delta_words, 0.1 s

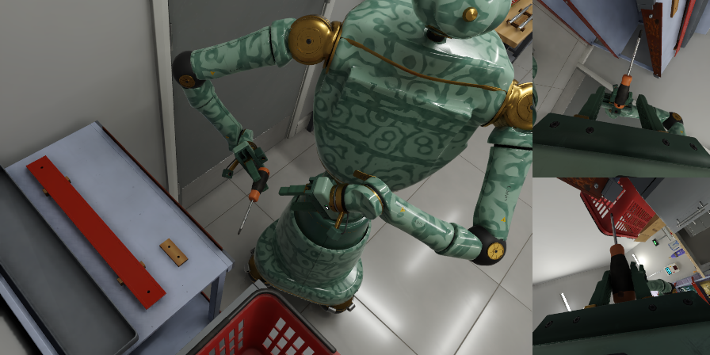R 114 905 620, 24 -33 -91, 58 80 -14, 33. L 184 857 544, -74 60 30, -60 -79 12, 56. Base. Camera 1838, 12 81 57, 99 -14 0

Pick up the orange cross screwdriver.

R right 7 down 6 near 1 ccw 1 tipright 1 close 33 L left 21 down 11 away 15 tipaway 0
